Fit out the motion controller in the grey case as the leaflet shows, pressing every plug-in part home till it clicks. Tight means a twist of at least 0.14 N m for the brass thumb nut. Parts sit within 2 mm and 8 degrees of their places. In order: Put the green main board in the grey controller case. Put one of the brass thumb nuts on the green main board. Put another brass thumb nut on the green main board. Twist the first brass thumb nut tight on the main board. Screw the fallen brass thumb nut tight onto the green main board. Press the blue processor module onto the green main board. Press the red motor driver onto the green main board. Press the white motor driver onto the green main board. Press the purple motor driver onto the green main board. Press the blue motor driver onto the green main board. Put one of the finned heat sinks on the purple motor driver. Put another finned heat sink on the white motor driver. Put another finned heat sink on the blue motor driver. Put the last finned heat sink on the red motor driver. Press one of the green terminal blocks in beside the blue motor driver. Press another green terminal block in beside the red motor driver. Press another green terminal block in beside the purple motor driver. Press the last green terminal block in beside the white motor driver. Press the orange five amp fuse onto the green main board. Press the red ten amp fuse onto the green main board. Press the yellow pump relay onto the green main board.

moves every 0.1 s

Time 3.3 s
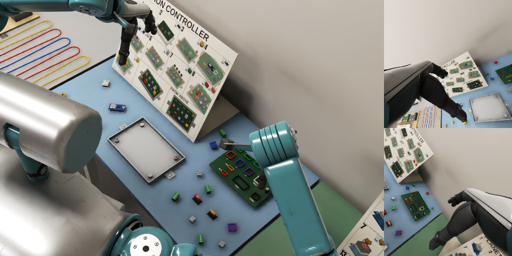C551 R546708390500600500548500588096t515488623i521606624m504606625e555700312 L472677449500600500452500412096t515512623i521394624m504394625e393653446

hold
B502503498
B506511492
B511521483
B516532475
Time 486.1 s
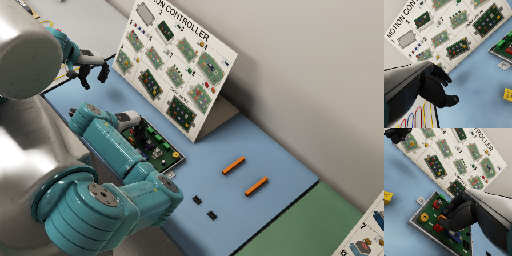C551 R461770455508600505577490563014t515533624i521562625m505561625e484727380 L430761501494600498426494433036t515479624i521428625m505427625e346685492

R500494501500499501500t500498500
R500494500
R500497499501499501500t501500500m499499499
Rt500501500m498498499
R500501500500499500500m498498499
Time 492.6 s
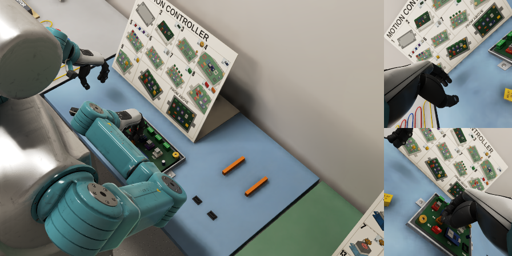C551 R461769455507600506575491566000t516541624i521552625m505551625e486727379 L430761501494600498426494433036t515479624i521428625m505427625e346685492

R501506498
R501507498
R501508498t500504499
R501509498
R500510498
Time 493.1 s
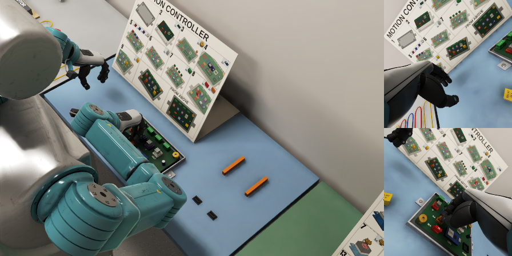C551 R461770455507600507575490566000t515542623i521553625m505552624e486727379 L430761501494600498426494433036t515479624i521428625m505427625e346685492

R500511498
R500512498
hold
hold
hold
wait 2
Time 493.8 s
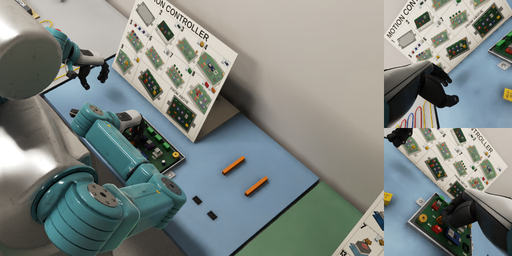C551 R461770455507599507575490566000t515542623i521553625m504552624e486727379 L430761500494600498426494433036t515479624i521428625m505427625e346685492

hold
hold
R499511498
hold
R498512498
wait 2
R499509498
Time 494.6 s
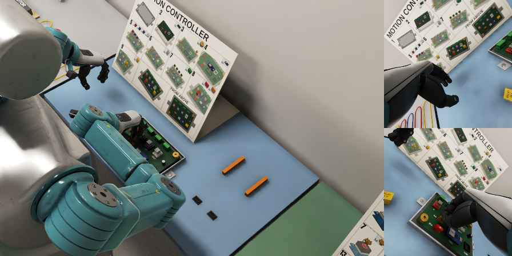C551 R461771455508599507575490566000t515542623i521553625m505552624e485727379 L429761501494600498426494433036t515479624i521428625m505427625e346685492

hold
hold
R499509498
hold
hold
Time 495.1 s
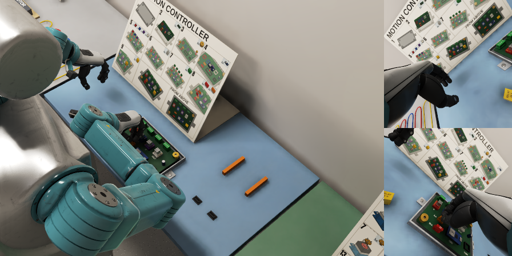C551 R461771455508599506575490566000t515542623i521553625m505552624e485727379 L430761501494600498426494433036t515479624i521428625m505427625e346685492

R499505498
R499500498t501505498i500496499m500497500
R499495498t501506497i500495498
R500490499t501507497i499494498m500496499
R500484500t501508497
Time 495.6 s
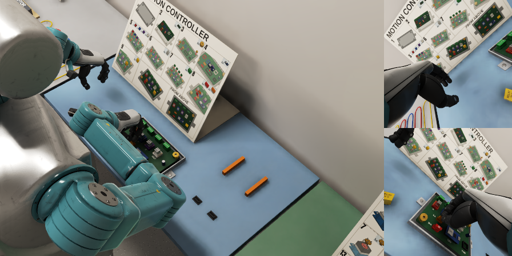C551 R460768454507600506575491566000t515543623i521552625m504550625e485727379 L430761501494600498426494433036t515479624i521428625m505427625e346685492

R500482500t501509497i499494497m500497498
R500488500t501510497i500493497
R500495500t502511496i500492497
Rt502511496i499492497m500497499
Rt502512495i499491496
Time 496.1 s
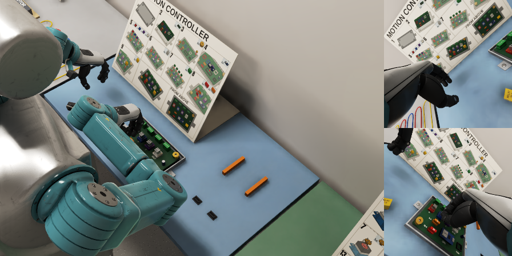C551 R460763454507600506575491566000t515544623i521552625m504549624e486726380 L430761501494600498426494433036t515479624i521428625m505427625e346685492

Rt501505498i499495498m500498499
R504499498t501501499i500499499m500502500 L500501496500498500500
R510498495500498500500t500485502i501515502m500512501e513497495 L501502490500495499500
R523495490499496501500t500467502i501527502m499531502 L503506478501488498500
R539491483499493502500t500463501i500530501m500531501 L505510463502481498500
R552488477498491502500i499524499 L506512453503475497500
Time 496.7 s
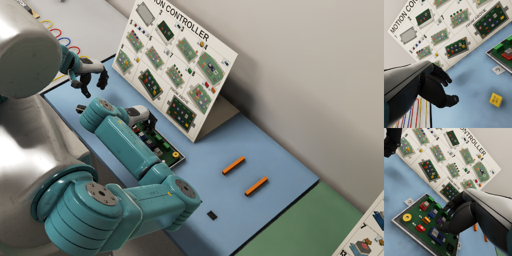C551 R470761450506600505571492570045t515516625i522577627m503576626e496725374 L431763492496600498438496421036t515479624i521428625m505427625e349692492

R559486474498490502500t500488499m501514499e552485458 L507513449504473497500
R562485473498489502500e551479454 L506512455503476497500
R562485472498489502500t500499500e546475451 L504509467502482498500
R560486473497490501500e538473452 L502507481502489500500
R556486475498491501500e530472455 L501506492
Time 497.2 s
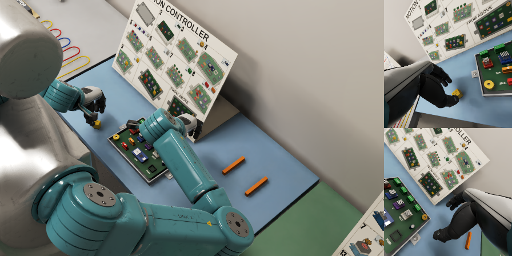C551 R501754436502600502557497582071t515504624i521590626m504589625e520714350 L433768472501600502471502404036t515479624i521428625m505427625e363714485

R545488481498492501500 L500505498
R531493487499495501500 L500503500
R517497493499497501500 L500502500
R507499497
hold
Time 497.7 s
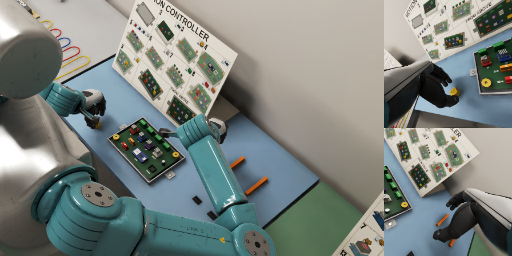C551 R515750429500600500549500587071t515504624i521590626m504589625e526706338 L433770472501600503471503404036t515479624i521428625m505427625e363715485

R500500500
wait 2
L500504501t500495500i500505500m500505500
L499507501
L498510500i500505500m500505500
L499510500t500496500i500505500m500505500
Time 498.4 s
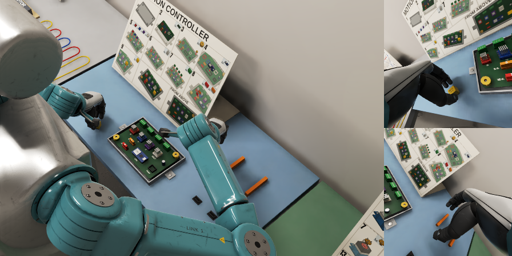C551 R515750429500600500549500587071t515504624i521590626m504589625e526706338 L433773472500600503471503404026t515474624i521433625m505433625e363716484

L499509500t500496500i500505500m500505500
L500507500t500496500i500505500m500505500
Lt500496500i500505500m500505500
Lt500496500i500505500m500505500
Lt500496500i500505500m500505500
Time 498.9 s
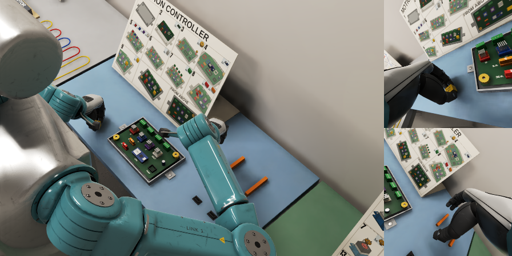C551 R515750429500600500549500587071t515504624i521590626m504589625e526706338 L433775472501600503471503404015t515469625i521440626m505440626e363716483

Lt500499500i500501500m499500500
Lt500494498i500503498m500501499
L500499500t501488496i500506497m500502498
L500492500t501486496i500508497m500504498
L503483498t501488496
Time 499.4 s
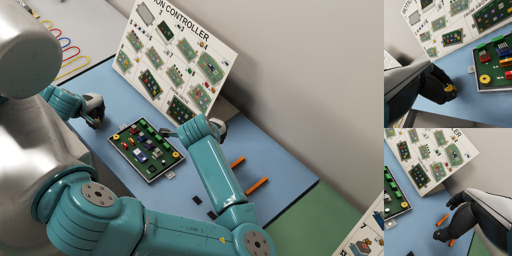C551 R515750429500600500549500587071t515504624i521590626m504589625e526706338 L433774472500600503471503404013t515468624i521440625m504440625e363716484

L511475490500503499500i499509497m500505498e512499505
L520471481500508500500
L533476470500513500500
L544486461499516500500
L550494455500518500500e555519485
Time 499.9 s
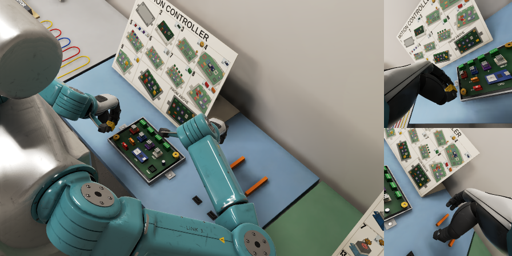C551 R515750429500600500549500587071t515504624i521590626m504589625e526706338 L449762458502600502453502412012t515468624i521441625m504441625e377721482

L551498453500519500500e557514483
L551500453500520500500e554510481
L549502455500519500500e548507479
L542507462500516500500e537505480
L532513471499512499500e525503484
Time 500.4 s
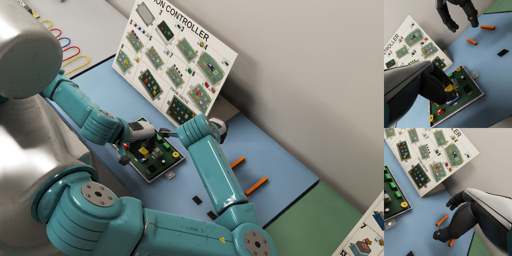C551 R515750429500600500549500587071t515504624i521590626m504589625e526706338 L471763437501600503429503430012t515468624i521441625m504441625e404726472

L519515483499507499500
L509513492499504499500
L502509498
L500504500
hold
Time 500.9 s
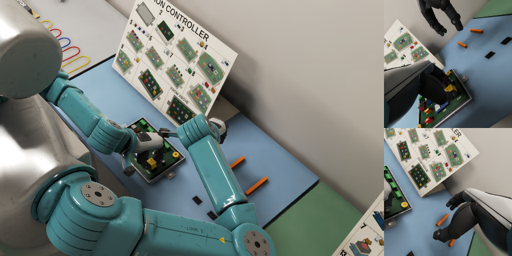C551 R515750429500600500549500587071t515504624i521590626m504589625e526706338 L477768432502600501424503435012t515468624i521441625m504441625e407727469

hold
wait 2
L500503500501499501500
L500505500502499502500
L500505500
L500504500
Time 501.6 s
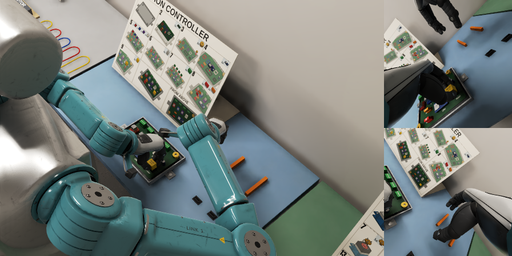C551 R515750429500600500549500587071t515504624i521590626m504589625e526706338 L477770432501600503425503434012t515468624i521441625m504441625e407728468

hold
hold
hold
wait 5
L500500500500501501500t500486496i500510497
L500500500500502501500t501483495i500511497m501506498
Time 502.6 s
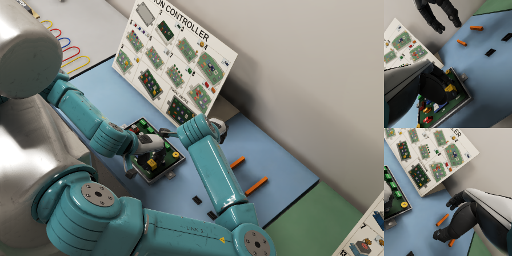C551 R515750429500600500549500587071t515504624i521590626m504589625e526706338 L477770432500600503424502435012t515468624i521441625m504441625e407728468

Li499511496
L499501500
L499503500
L499504500
hold
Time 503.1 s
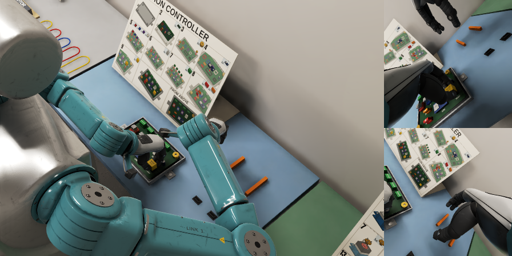C551 R515750429500600500549500587071t515504624i521590626m504589625e526706338 L477771432500600503423502436012t515467624i520441625m505441625e407727469

hold
hold
L499503501t502475490i500517493m500509496
L499505500t503472488i500519492m500510495
L499507500t503471488i499519492m500511495
L499509500i498519492
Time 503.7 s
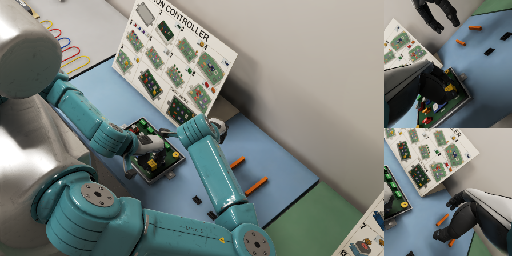C551 R515750429500600500549500587071t515504624i521590626m504589625e526706338 L477771432501600503423503436011t515467624i521441625m505441625e407728468

L498511500
L498512501
L498511501
L498508500
L499505500
L499501500
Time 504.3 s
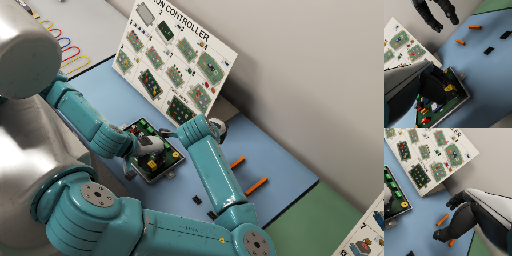C551 R515750429500600500549500587071t515504624i521590626m504589625e526706338 L477772432501600503423503436011t515467624i521441625m505441625e406728468

L499500500
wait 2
Lt502485495i499510496m500505498
L500499500t500501500i500501500m500501500
L500493500i500499500m500499500
L500486500t500501500i500499500m500499500
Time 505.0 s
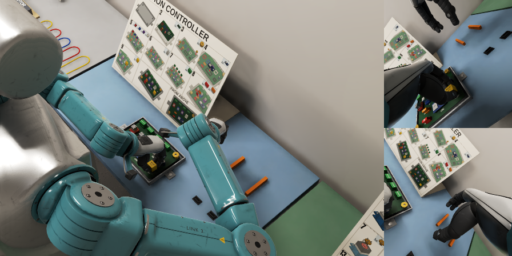C551 R515750429500600500549500587071t515504624i521590626m504589625e526706338 L477771433500600503423502436015t515469624i521439626m504439626e407728468

L500475500t500501499i500499499m500498499e508493505
L500467500t500502500i500498500m500498500e511491506
L500464500t500508500i500491500m500492500e512491504
L500465500t500513500i500486500m500487500e512492502
L500472500t500516500i500483500m500483500e511493501
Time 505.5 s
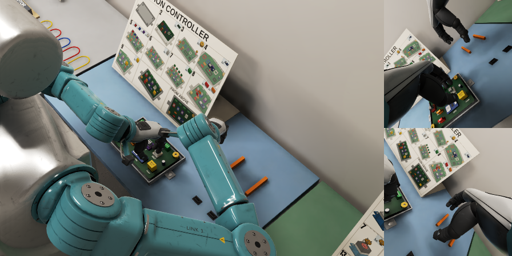C551 R515750430500600500549500587071t515504624i521590626m504589625e526706338 L476757432500600503423502436025t515474624i521434625m504434625e412724470

L501481500t500517500i500482500m500482500
L501491500t500514500i500486500m500485500
L500497500t500509500
Li500496500
L500500500
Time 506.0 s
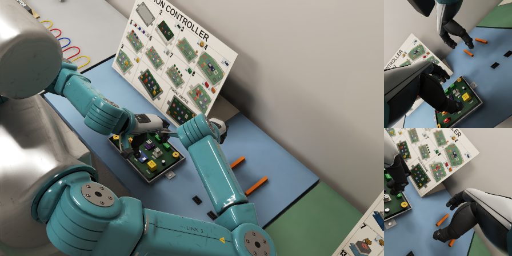C551 R515750429500600500549500587071t515504624i521590626m504589625e526706338 L477750432500600503423502436069t515495624i521411625m504411625e414723470

hold
hold
hold
hold
hold
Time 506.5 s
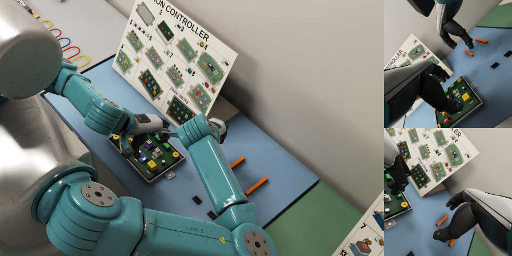C551 R515750429500600500549500587071t515504624i521590626m504589625e526706338 L477750432500600503423502436070t515496624i521411625m504410625e414723470

hold
hold
hold
hold
hold
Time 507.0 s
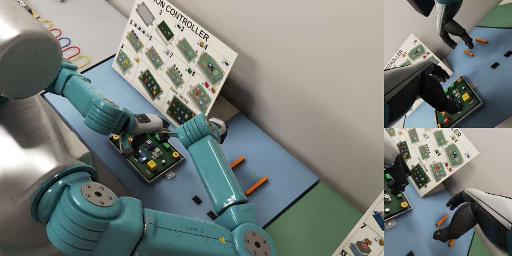C551 R515750429500600500549500587071t515504624i521590626m504589625e526706338 L477750432500600503423502436070t515496624i521411625m504410625e414723470

done
